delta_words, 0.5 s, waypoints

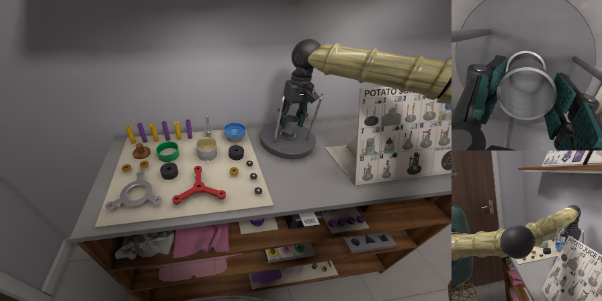R 244 424 655, 0 100 -1, -99 0 -13, 54. Base. Head -3 41. Camera 526, 0 66 75, 100 0 0

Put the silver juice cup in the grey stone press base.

R right 2 down 17 close 9 B500500500
